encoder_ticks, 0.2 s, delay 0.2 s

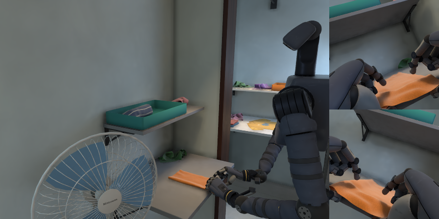R joints 15 34 -88 90 -89 -59 140, 398 -42 771, 66 44 -61, 65 7 75, 28, tips 15 17 125, 15 77 126, 6 43 74, -10 40 66, -21 39 59. L joints -20 14 -28 90 13 23 4, 402 43 776, 64 -47 -60, -64 10 -76, 27, tips 15 -17 124, 15 -75 126, 6 -43 75, -10 -40 66, -21 -39 59. Torso joints 762. Base. Camera 19 1109 1419, 52 -83 -21, -85 -53 0
2221,2436,1050,3074,1032,1375,3645,28,15,17,125,15,77,126,6,43,74,-10,40,66,-21,39,59,1820,2204,1731,3075,2198,2306,2093,27,15,-17,124,15,-75,126,6,-43,75,-10,-40,66,-21,-39,59,762,0,0,2048

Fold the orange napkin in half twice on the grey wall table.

2216,2439,1051,3082,1018,1357,3643,19,15,24,125,14,70,126,6,43,74,-10,40,67,-21,39,59,1813,2203,1734,3080,2198,2322,2093,17,15,-25,123,15,-66,125,6,-43,73,-10,-40,66,-22,-39,59,762,0,0,2048
